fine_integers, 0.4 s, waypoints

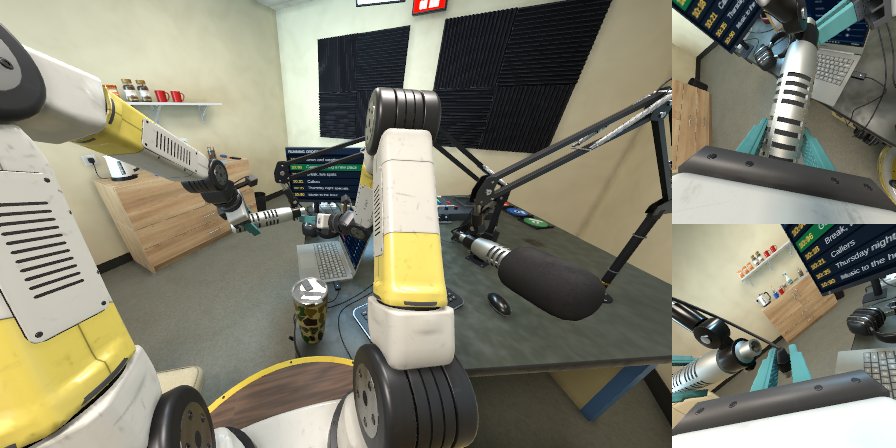R 716 -102 283, 78 58 -23, 48 -79 -38, 20. L 656 77 314, 57 -23 -79, -82 -23 -52, 52. Camera -47 -23 661, 86 -22 -47, -25 -97 0
71597,-10205,28269,-20580,-2482,-14241,1981,65607,7736,31436,-21315,18056,-9122,5196

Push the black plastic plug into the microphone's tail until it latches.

71766,-11107,30338,-17973,651,-12500,0,65630,7697,31405,-21400,17977,-9133,4199
